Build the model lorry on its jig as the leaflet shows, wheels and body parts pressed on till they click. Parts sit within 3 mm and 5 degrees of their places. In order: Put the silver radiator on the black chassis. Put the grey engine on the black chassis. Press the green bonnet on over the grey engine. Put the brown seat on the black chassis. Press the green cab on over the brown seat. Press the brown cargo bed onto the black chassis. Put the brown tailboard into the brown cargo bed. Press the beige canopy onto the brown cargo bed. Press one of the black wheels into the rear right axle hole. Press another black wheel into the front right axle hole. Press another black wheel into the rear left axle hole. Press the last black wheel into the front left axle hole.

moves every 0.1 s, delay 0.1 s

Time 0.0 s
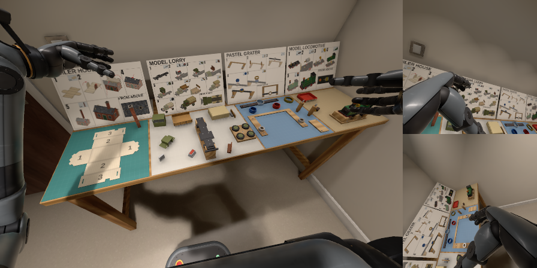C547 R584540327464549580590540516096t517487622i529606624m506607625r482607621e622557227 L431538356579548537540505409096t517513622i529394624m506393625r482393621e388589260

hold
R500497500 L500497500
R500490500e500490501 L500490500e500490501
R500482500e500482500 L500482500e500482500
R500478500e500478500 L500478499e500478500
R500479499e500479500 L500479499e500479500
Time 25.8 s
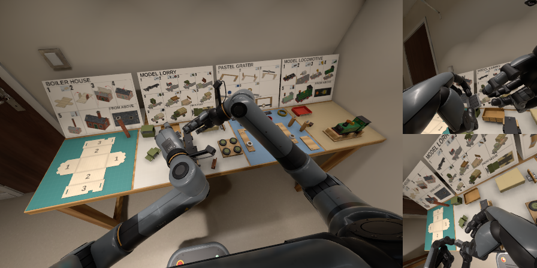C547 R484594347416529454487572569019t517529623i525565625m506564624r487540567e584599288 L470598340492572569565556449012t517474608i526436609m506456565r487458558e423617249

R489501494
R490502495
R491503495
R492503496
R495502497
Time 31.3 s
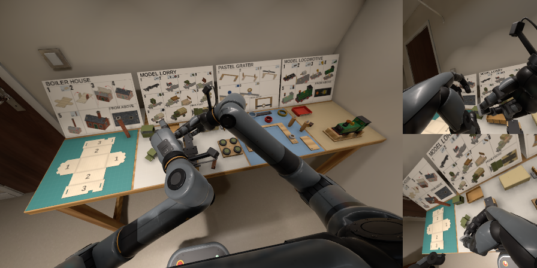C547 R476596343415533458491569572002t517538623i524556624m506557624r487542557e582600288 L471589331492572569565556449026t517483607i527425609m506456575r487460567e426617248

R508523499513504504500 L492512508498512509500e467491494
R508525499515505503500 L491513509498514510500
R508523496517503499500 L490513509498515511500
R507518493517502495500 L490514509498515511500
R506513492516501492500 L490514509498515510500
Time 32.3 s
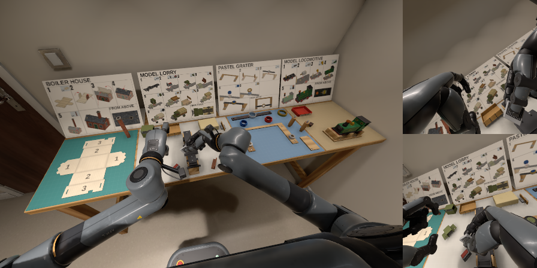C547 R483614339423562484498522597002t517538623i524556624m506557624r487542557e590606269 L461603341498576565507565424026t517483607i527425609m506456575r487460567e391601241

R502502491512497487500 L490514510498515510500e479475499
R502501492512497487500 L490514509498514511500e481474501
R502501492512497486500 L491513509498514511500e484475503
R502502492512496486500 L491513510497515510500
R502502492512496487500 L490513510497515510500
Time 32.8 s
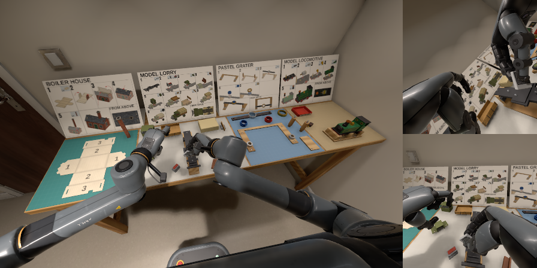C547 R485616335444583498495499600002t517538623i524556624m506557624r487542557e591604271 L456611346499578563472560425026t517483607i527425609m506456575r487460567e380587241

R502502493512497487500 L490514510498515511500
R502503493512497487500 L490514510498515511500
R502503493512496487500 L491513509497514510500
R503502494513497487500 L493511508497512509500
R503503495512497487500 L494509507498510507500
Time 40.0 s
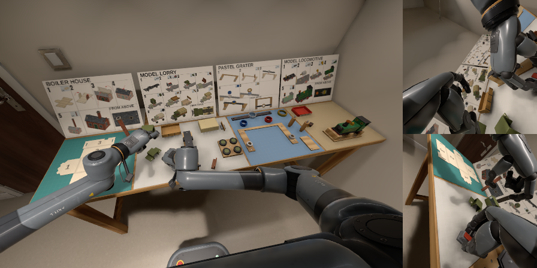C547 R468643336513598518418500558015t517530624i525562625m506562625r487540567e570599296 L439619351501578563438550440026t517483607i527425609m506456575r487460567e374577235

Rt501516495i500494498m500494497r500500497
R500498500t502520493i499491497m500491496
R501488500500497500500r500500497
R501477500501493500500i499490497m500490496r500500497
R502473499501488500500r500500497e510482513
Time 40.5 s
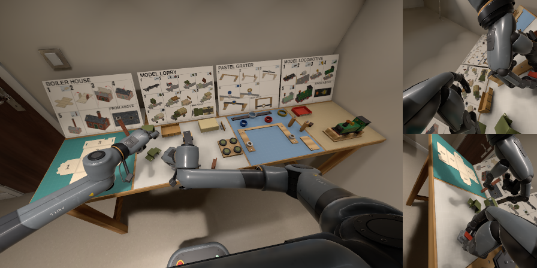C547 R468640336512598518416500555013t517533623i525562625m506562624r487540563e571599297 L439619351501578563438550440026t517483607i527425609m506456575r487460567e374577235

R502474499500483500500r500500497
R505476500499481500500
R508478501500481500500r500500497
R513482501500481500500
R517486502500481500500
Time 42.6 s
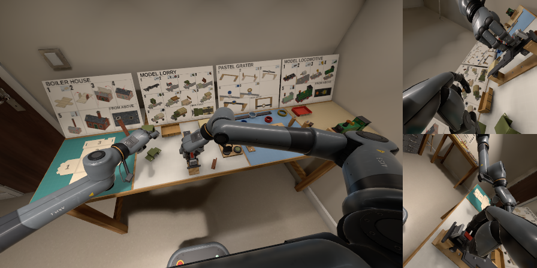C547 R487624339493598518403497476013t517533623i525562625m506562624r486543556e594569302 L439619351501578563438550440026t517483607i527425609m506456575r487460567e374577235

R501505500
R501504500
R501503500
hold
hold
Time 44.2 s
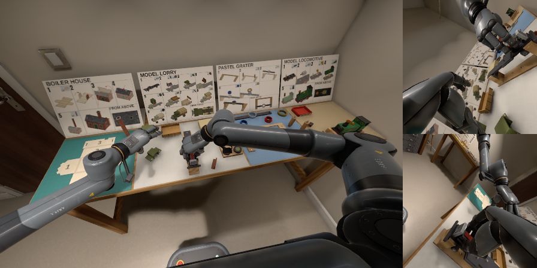C547 R487626339493598518403497476013t517533623i525562625m506562624r486543556e594570302 L439619352500578563439550439096t517512622i529395624m506394625r487460567e374577236

Rt500499500i500501500m500501500 L516515498496486498500t500490502i499514501m500511500e508513512
R501501500t500499500i500502500m500502500 L517513497493485500500t500488501i499511500m500512501
Rt500498500i500502500m500502500 L515508497491487504500t500488500i499510500m500513500
R500499500t500498500i500503500m500503500 L510504497488489508500i500504500m500512500
R501489500500501501500t500495500i500505500m500505500r500498504 L504500497487492510500t500492500i500504500m500505500
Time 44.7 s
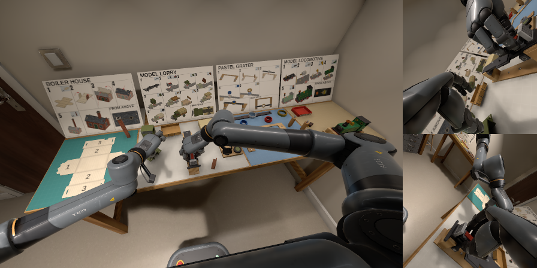C547 R487626339493598518403497477018t517530623i525565625m506565625r486543556e594570302 L446626350485584552456541420064t517495624i527416625m506413625r487460567e378583243

R503480502501502502500r500497506 L500499498486495511500t500497500m500503500
R510482509503506504500i500502500m500502500r500498507 L494500501485498510500t500499500i500501500m500501500
R517487518505511507500t500498500r500499506 L489503504483500507500t500496500i500502500m500504500r500500498
R521491522505513509500r500500505 L483509508484504502500t500501500i500500499m500501500r500501500
R522493523505513509500 L479514512486508497500t500497500i500503500m500502500r500500499
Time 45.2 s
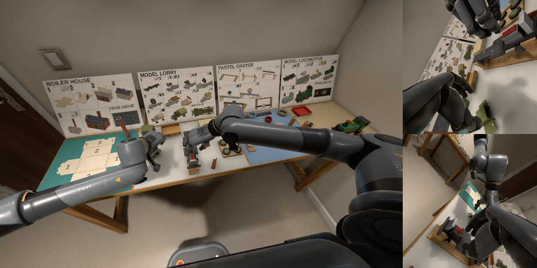C547 R493618345487596525401490488027t517526623i526569625m506569625r487540564e600567298 L443628349468592525456509411054t517489624i527418625m506419625r487460566e379576257

R521496523506513508500 L482517510490507495500t500500499i500499500m500499500r500500501
R520498523506513508500 L489516506494505496500t500499500
R521502523506513509500 L495510502497503498500i500499500
R521506523506513509500 L499503501
R521508523506513509500
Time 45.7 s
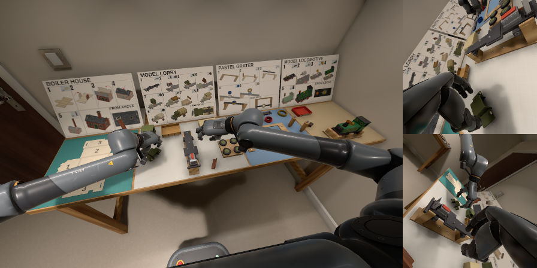C547 R505617358480590539404474511027t517525623i526569625m506569625r487540566e609567288 L437635353475596515447499415054t517488624i527418625m506418625r487460567e378571259

R520508523506513509500 L501500500
R517508519506511507500
R513507515505509505500
R507504508
R502501502501502501500
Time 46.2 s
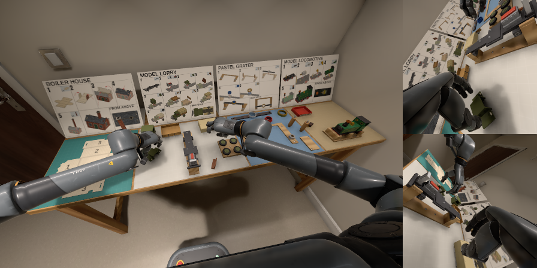C547 R514621369477583551412460526027t517525623i526569625m506568625r487540566e609579278 L437635353475596515447500415054t517488624i527418625m506418625r487460567e378571259

L499500500
R499501500500500500500
hold
R500500500 L500502500t500497500i500503500m500503500
L499511500500499500500i500501500m500502500
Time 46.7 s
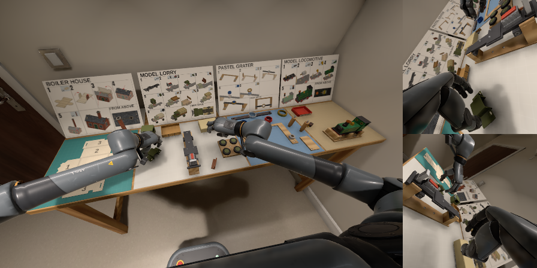C547 R514621369477583551413459527027t517525623i526569625m506568625r487540566e609581277 L436635353475596515447500415053t517488624i527418625m506418625r487460567e378571259

L499520500t500493499i500503500m500503499r500500497
L499515500t500500499i500501500m500501500r500500501
Lt500496500i500503500m500503500r500500499
L500500500t500501500i500501500m500501500r500500501
Li500501500
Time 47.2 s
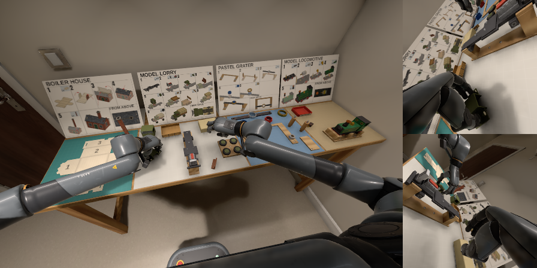C547 R514621369477583551413459527027t517525623i526569625m506568625r487540566e609581277 L436641353475596514448499415045t517483623i526421625m506422625r487460566e379574258

Lr500500501
Lt500498500i500503500m500503500
Lt500496500i500505500m500504500
Lt500496500m500504500
Lt500496500i500505500m500504500
Lt500497500i500505500m500504500
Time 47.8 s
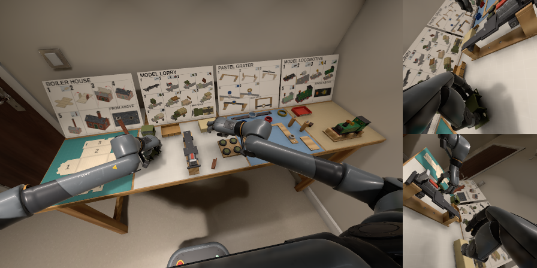C547 R514621369477583551413459527027t517525623i526569625m506568625r487540566e609581277 L436641353475596515448500415038t517481623i526426625m506426624r487460567e379574258

Lt500497500i500505500m500504500
Lt500501500i500505500m500499500
Li499505500m500499500
Lt501485497i499507498m500507498r500500499
Lt503467490i499513496m500515495r500500497
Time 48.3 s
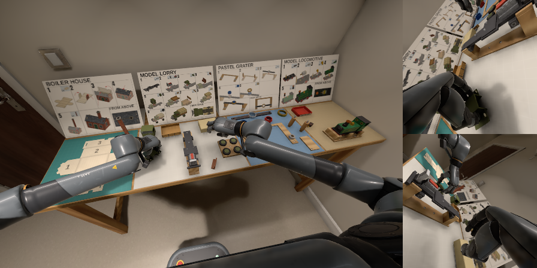C547 R514621369477583551413459527027t517525623i526569625m506568625r487540566e609581277 L436641353475596515448500415034t517481623i525432625m506428624r487460567e379574258

L501497500t505456482i498519493m500520492
L505486498498501501500t505459483i498520492r500500497
L511473497497502503500t505459483i498523492m500521492r500500497
L521464494495503505500r500500497
R501500499 L531459491492505507500r500500497
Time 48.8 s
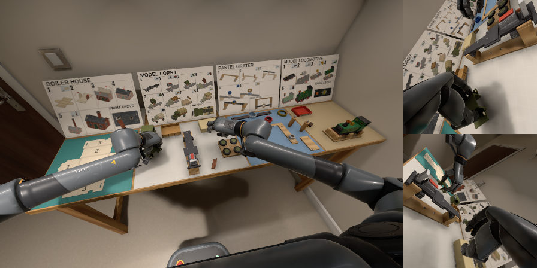C547 R514621369477583551412460527027t517525623i526569625m506568625r487540566e609581277 L439633352473595512446495416029t516476623i525432624m506430624r487460562e379571260

L534458488490509508500
L532461486490512507500t506459482i498522492r500499497e510477527
L528470486492515504500
R499500500 L524481486494518500500
L523491486496518498500r500499498
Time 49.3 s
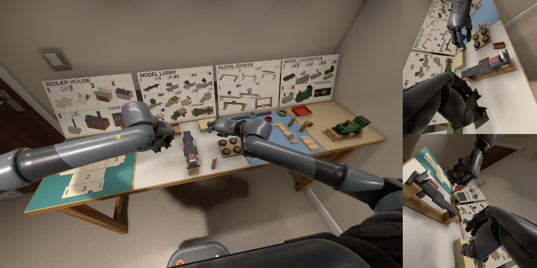C547 R514621369477583551413459527027t517525623i526569625m506568625r487540566e609581276 L456614345464593505431477431029t516476623i525432625m506431624r487459558e383561273

L524497488498518496500
L527500490500518494500
L529502490502517493500
L532502491504516492500
L534501492505516491500
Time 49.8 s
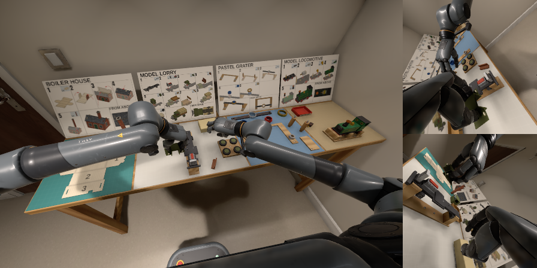C547 R514621369477583551413459527027t517525623i526569625m506568625r487540566e609581277 L471613339476596515410485459029t516476623i525432625m506431624r487458556e384562275

L534502494506514491500
L530505496506512492500
R501500500 L518514497504507495500
L506522499501503498500
L500516500
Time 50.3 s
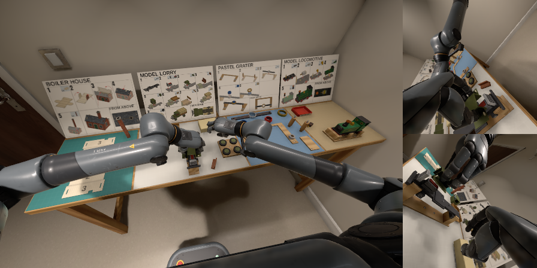C547 R514621369477583551413459527027t517525623i526569625m506568625r487540566e609581277 L486617337493596527402499478029t516476623i525432625m506431624r487458556e388569277

hold
R499499500
hold
R500500500 L500500500501499500500
L500501500501497499500
L501503500501496499500
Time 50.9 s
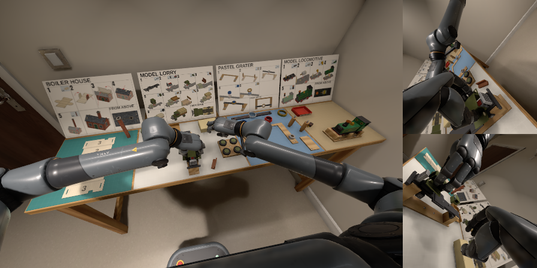C547 R514621369477583551413459527027t517525623i526569625m506568625r487540566e609581277 L486620337493596528402499478029t516476623i525432625m506431624r487458556e388571276

L501503500502495499500
L500503500502495499500
L500502499501497500500
hold
hold
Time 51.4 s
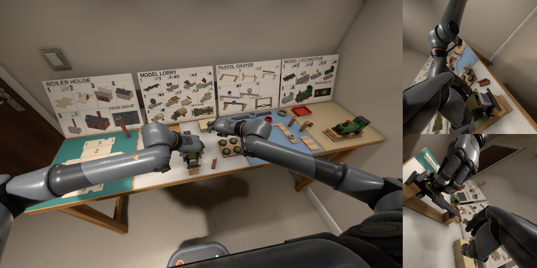C547 R514621369477583551413459527027t517525623i526569625m506568625r487540566e609581277 L486622337492595529404501471029t516476623i525432625m506431624r487458556e389574274

hold
L499500501
L499501501499500500500
L500503500
L500504500
L500505500
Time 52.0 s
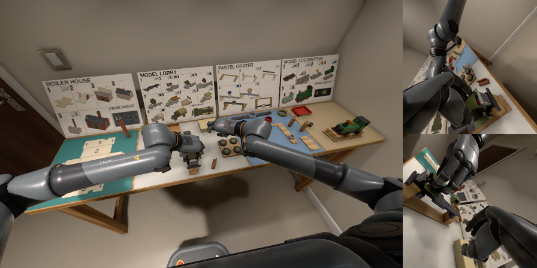C547 R514621369477583551413459527027t517525623i526569625m506568625r487540566e609581277 L486623337492596528404501471029t516476623i525432625m506431624r487458556e389574274

L500504499
L500502499
hold
hold
L500504500e500499501
L500507500t507459482m500521491r500499500
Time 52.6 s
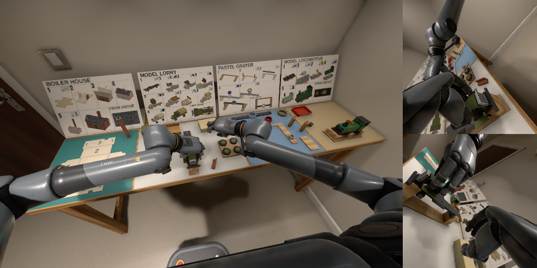C547 R514621369477583551413459527027t517525623i526569625m506568625r487540566e609581277 L486624337492595529404501471029t516476623i525432625m506431624r487458556e389575274

L500510499
L500513500
L500514500
L500515500t505459483m500520492
hold
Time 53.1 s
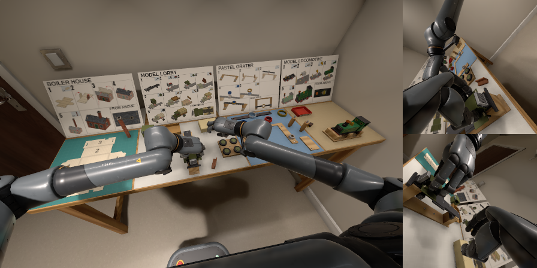C547 R514621369477583552412459526027t517525623i526569625m506568625r487540566e609581278 L487625338493595530404502471029t516477623i525433624m506431624r486457556e389575275

R501501502
L499511500
L499506500
L499503500
L500499500
L500498500
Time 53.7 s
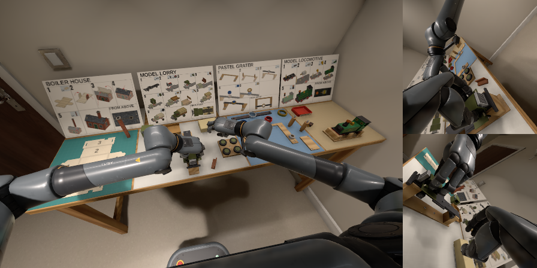C547 R514621369477583551413459527027t517525623i526569625m506568625r487540566e609581277 L486624337492595529405501470029t516477623i525433624m506431624r486457556e389575274

R499500500 L500497500
L499497500
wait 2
L500500500t504468489i499516495m500516494
L500501500t501488498i500506499m500506499
L500502499t500501500i500499500m500499500
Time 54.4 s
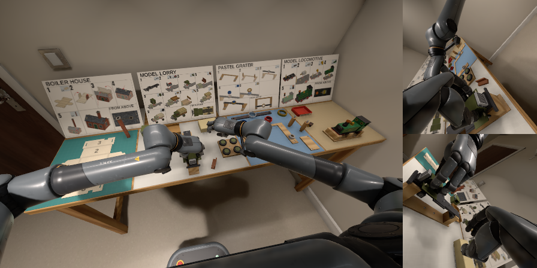C547 R514621369477583551413459527027t517525623i526569625m506568625r487540566e609581277 L486623337492596528404501471029t516477623i525433624m506431624r486457556e389574274

L500499499t500501500i500499500
L500490498t500501500i500498500m500498500
L500481498t500501500i500498500m500498500
L501486498t500505500i501495500m500495500r500501502
Li501493500m500494500r500501505
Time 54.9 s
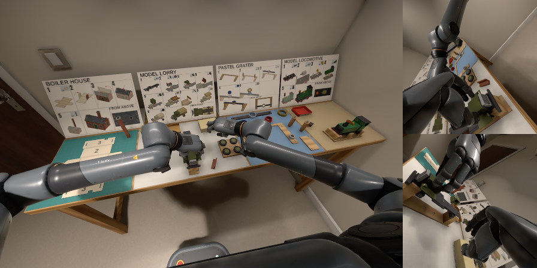C547 R514621369477583551413459527027t517525623i526569625m506568625r487540566e609581277 L486620337492595529404501471034t516480623i526430625m506428625r486457556e388572275

Lt501504500m500496500r500501505
R501500500 Lt501501500r500501505
Lr500501505
R502499500 L502499500500501500500t500496500i500503500m500503500r500501505
R510497501501502503500 L509496501498504500500t500492500i499509500m500505500
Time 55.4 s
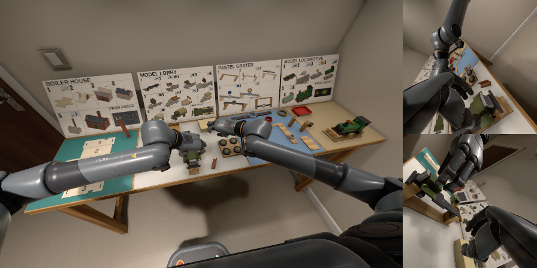C547 R514621369477583551413459527027t517525623i526569625m506568625r487540566e609581277 L486619336492596528404501471045t517484623i526423625m506423625r487459563e388572275

R520496503503503505500 L517492503496508500500t500490500i500505500m500505500
R524496504503504506500 L525491504494511501500t500496500i499506500m500505500
R522496503503504505500 L530491504493513500500t500497500i500504500m500505500
R514497502502502503500 L530499504492514500500t500498499i500503499m500502499
L526510504492515500500t501484496i499508498m500508497r500500498
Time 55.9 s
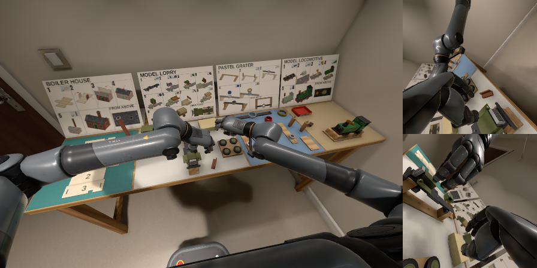C547 R523619370474579556418452529027t517525623i526569625m506568625r487540566e613579270 L497615338496598521401499487029t517476623i525431625m506430625r487459567e396568285

R499500501 L521521504492515500500t501500500i500501500m500501500r500501500
L517527504493514500500t501490498i500506499m500506499r500500499
R499500500 L516530503493514500500t499506502i500497501m500498501r500500501
L515529503493513500500m500499501
L511526502495510500500
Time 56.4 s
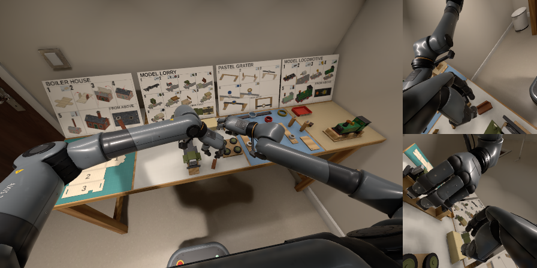C547 R524619371473578557418451529027t517525623i526569625m506568625r487540566e613579270 L509627339499600507401498515014t518467622i525437624m506436623r487460566e412571294

L507522501497506500500t500503501
L503513500
hold
hold
hold
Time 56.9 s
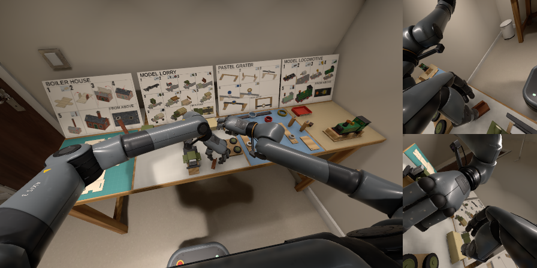C547 R524619371473578557418451529027t517525623i526569625m506568625r487540566e613579270 L513636340500600501403500526023t517473624i525434625m506433625r487460567e420575296

L500511501499500499500t500496500i500503500m500503500
R501500500 L501519501t500494499i500502500m500502499
L501513500t501483495i499508498m500508497r500500498
L500504500t500496499i500502499m500502499r500501500
Lt501489497i500506499m500505499r500500498
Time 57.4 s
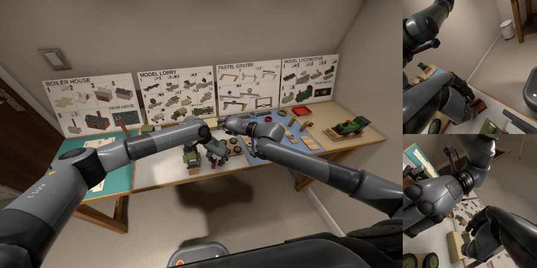C547 R525619371473578557418451529027t517525623i526569625m506568625r487540566e613578270 L513641340501600500403501526013t517466623i525437624m506437624r487460566e422577295

Lt500508502i500498501m500498502r500500501
Lt500499500i500501500m500501500r500499500
Lt499509502i500497501m500498501r500500502
Lr500500501
Lt500499501i500503501m500503501
